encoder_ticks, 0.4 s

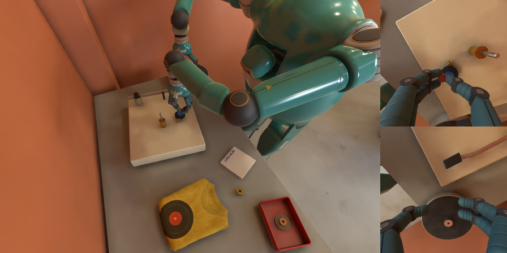R joints 63 89 -61 132 86 -78 91, 331 -305 902, 0 -1 -100, 85 -52 0, 50, tips 0 -34 131, 12 33 132, -12 32 132. L joints 86 15 -69 79 -105 91 45, 427 -87 863, -1 0 -100, 82 -57 -1, 6, tips 0 11 145, 12 -11 146, -12 -12 146. Torso joints 474. Base. Camera 573 471 1447, -19 -60 -78, -93 37 -5
2762,3063,1359,3551,3026,1160,3078,50,0,-34,131,12,33,132,-12,32,132,3023,2215,1263,2947,850,3085,2555,6,0,11,145,12,-11,146,-12,-12,146,474,0,0,2048

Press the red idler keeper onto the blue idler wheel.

2624,3299,1329,3558,3062,1355,2864,50,0,-34,131,12,33,132,-12,33,132,3041,2164,1266,2868,845,3073,2569,0,0,6,143,12,-7,144,-12,-7,145,474,0,0,2048
